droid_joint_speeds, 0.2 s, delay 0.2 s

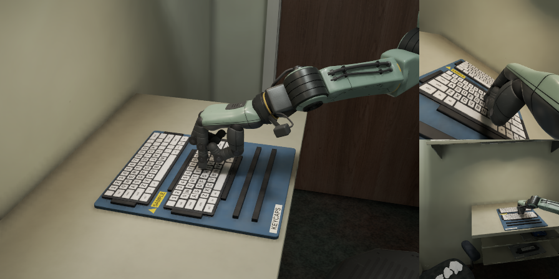R joints -67 8 85 -43 -54 59, 417 506 38, 28 18 -94, 88 35 33, 0, tips 27 52 97, 23 56 149, 8 52 90, -13 48 80. Torso joints 728. Base. Camera -91 1157 537, 53 -70 -47, -80 -61 0

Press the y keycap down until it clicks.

[-0.01, 0.05, -0.24, -0.10, 0.12, 0.16, 1.00, 0.000, 0.000, 0.000, 0.000, 0.000, 0.000, 0.000, 0.000, 0.000, 0.000, 0.000, 0.000, 0.000, 0.000, 0.000, 0.00]
